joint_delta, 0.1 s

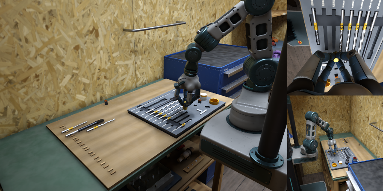R joints 74 -112 5 135 10 36 76, 366 -27 94, 14 -8 -99, 70 -70 15, 9, tips 0 -12 158, 16 0 158, 0 16 158, -12 0 157. Torso joints 578. Base. Camera -178 757 567, 67 -62 -42, -69 -73 -3

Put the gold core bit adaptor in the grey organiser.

R590492453567514457417491t500514493i476500486m502477487r518501489 T501 B500500500
